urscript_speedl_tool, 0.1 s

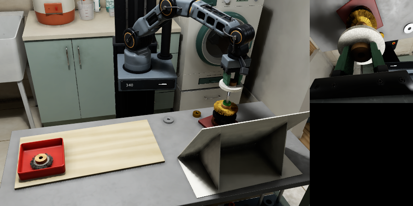R 326 579 1020, 0 100 0, -97 0 -23, 36. Camera 814, 2 57 82, 100 -4 0

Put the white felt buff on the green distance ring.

speedl(in_tool([0.000, -0.001, 0.026, 0.00, 0.00, 0.00]), a=5)
rq_move(184)
